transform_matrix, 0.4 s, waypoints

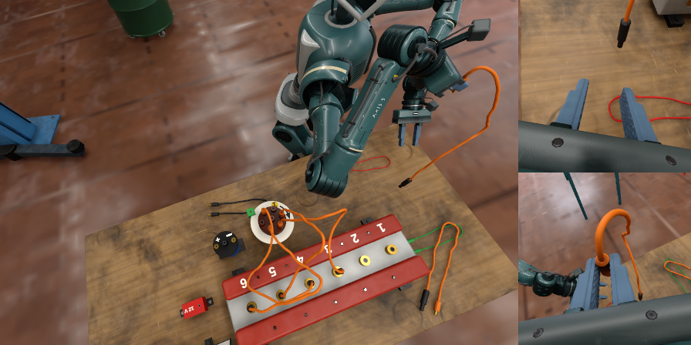R 317 -283 1288, 77 34 -54, 40 -92 0, 14. L 377 -185 917, 25 -69 -68, -95 -31 -3, 37. Base. Camera 59 -799 1711, -19 39 -90, 95 32 -7
right matrix: 0.496 0.401 0.771 0.317 0.218 -0.916 0.336 -0.283 0.840 0.002 -0.542 1.288; gripper: 0.014
left matrix: 0.193 -0.949 0.248 0.377 -0.651 -0.313 -0.692 -0.185 0.734 -0.027 -0.678 0.917; gripper: 0.037
base: 0.000 0.000 0.000

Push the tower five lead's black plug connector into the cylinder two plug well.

right matrix: 0.494 0.401 0.771 0.317 0.218 -0.916 0.336 -0.283 0.841 0.002 -0.540 1.288; gripper: 0.000
left matrix: 0.276 -0.946 0.170 0.391 -0.625 -0.311 -0.716 -0.284 0.730 0.092 -0.677 0.881
